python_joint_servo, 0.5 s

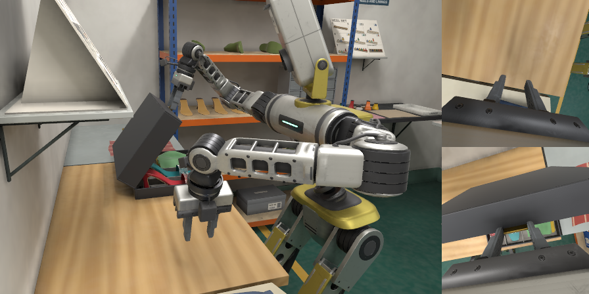R joints 135 97 -92 117 -85 110 27, 323 -448 277, 37 -4 -93, -11 -99 0, 50. L joints 102 50 -102 97 -69 76 -52, 460 184 122, -3 -29 -96, -99 11 0, 41. Torso joints 340. Base. Camera 710 824 531, -40 -87 -30, -91 41 2
right.servo_j([2.350, 1.685, -1.610, 2.038, -1.487, 1.921, 0.463])
right.gripper.move(0.050)
left.servo_j([1.788, 0.874, -1.775, 1.696, -1.206, 1.329, -0.909])
left.gripper.move(0.041)
torso.move(0.340)
base.move(0.000, 0.000, 0.000)

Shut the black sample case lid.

right.servo_j([2.067, 1.962, -1.549, 2.276, -1.464, 1.925, 0.436])
right.gripper.move(0.040)
left.servo_j([1.782, 0.872, -1.778, 1.694, -1.210, 1.322, -0.911])
torso.move(0.344)
